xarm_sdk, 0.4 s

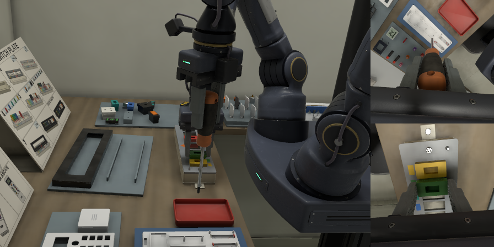R 320 -45 64, 0 0 -100, 100 0 0, 45. L 364 252 281, 0 0 -100, -79 -61 1, 33. Base. Camera 481 869 529, -12 -91 -38, -99 10 7
right.set_servo_cartesian([319.6, -45.4, 63.9, 180.0, 0.1, 90.0])
right.set_gripper_position(351)
left.set_servo_cartesian([363.5, 252.0, 280.9, 179.7, -0.1, -52.4])
left.set_gripper_position(254)
base.move(0.0, 0.0, 0.0)

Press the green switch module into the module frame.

right.set_servo_cartesian([320.3, -44.1, 53.1, 179.9, -0.1, 90.0])
right.set_gripper_position(274)
left.set_servo_cartesian([363.7, 252.1, 281.0, 179.7, -0.1, -52.4])
left.set_gripper_position(0)
base.move(0.1, 0.0, 0.0)
